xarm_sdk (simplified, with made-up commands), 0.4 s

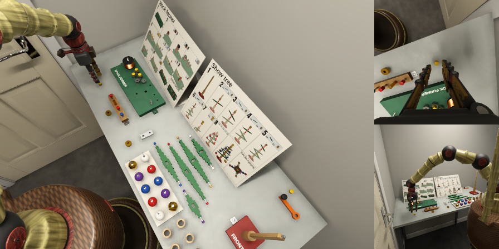R 499 519 62, 0 0 -100, 46 89 0, 32. Base. Camera 350 -272 877, 32 33 -89, 73 -69 1
arm.set_servo_cartesian([499.4, 518.6, 62.3, -180.0, 0.0, 152.8])
arm.set_gripper_position(205)
base.move(0.0, 0.0, 0.0)

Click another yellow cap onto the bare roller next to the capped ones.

arm.set_servo_cartesian([499.0, 518.7, 52.6, -180.0, -0.1, 152.7])
base.move(-0.1, -0.1, 0.0)
